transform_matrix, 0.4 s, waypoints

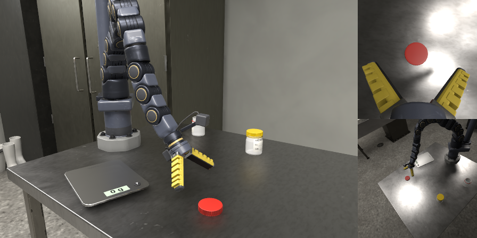R 229 -460 68, 47 -42 -77, -67 -74 0, 88. Camera 137 -1011 346, 9 97 -24, 99 -10 -2
matrix: 0.575 -0.669 0.471 0.229 -0.517 -0.744 -0.424 -0.460 0.634 0.001 -0.773 0.068; gripper: 0.088

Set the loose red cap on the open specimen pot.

matrix: 0.578 -0.668 0.468 0.246 -0.516 -0.744 -0.425 -0.474 0.632 0.004 -0.775 0.034; gripper: 0.064
